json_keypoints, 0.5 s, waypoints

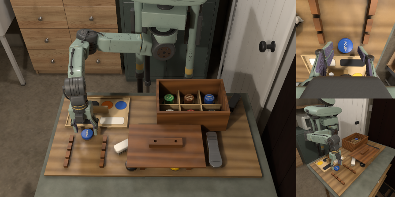R 700 -258 61, 0 0 -100, 15 -99 0, 70. Base. Camera 1466 131 1097, -68 -11 -72, -15 99 -1
{"arm": {"points": [699.9, -258.4, 181.1, 693.1, -213.4, 61.2, 706.6, -302.7, 61.0]}, "base": [0.0, 0.0, 0.000]}

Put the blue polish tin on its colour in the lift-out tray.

{"arm": {"points": [700.4, -257.3, 160.6, 696.6, -232.2, 40.7, 704.3, -281.9, 40.6]}}
